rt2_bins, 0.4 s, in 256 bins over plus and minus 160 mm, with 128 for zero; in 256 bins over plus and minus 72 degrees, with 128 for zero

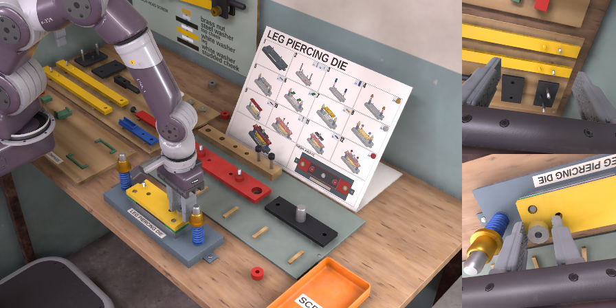R 217 -506 64, -1 0 -100, 6 100 0, 34. L 371 216 157, 1 0 -100, 0 100 0, 94. Base. Camera -374 -1244 934, 56 56 -61, 71 -71 0

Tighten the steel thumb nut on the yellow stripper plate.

0 128 128 128 128 127 210 162 128 128 128 128 128 128 0 128 128 128
